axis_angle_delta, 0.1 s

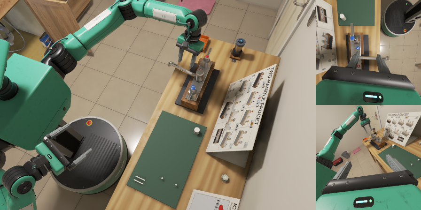R 389 -53 1180, 27 90 -35, 91 -36 -23, 110. L 593 482 1049, -5 -31 -95, -98 19 -1, 52. Base. Camera 798 -145 1937, -24 38 -90, 91 40 -7

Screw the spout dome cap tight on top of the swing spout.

right position: 0.0 0.0 0.0; rotation: 0.28 -0.93 -0.22 0.1
left position: -1.1 -0.7 1.0; rotation: -0.41 0.04 0.91 8.8
base: 0.0 0.0 0.0
